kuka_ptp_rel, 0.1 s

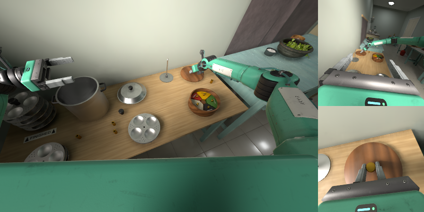R joints 75 30 -98 50 -93 33 4, 868 -289 33, 58 19 -80, 32 -95 0, 27. L joints 0 56 18 119 130 -59 128, 488 317 363, 37 -92 -7, -93 -37 -1, 110. Torso joints 619. Camera 127 -1 639, 57 -2 -82, -3 -100 0

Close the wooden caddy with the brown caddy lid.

R: PTP_REL {A1 1.03, A2 1.06, A3 -0.39, A4 2.06, A5 -0.85, A6 0.58, A7 1.56}
R: GRIP(17.3)
L: PTP_REL {A1 -0.11, A2 -0.02, A3 0.13, A4 0.07, A5 0.01, A6 -0.01, A7 0.00}
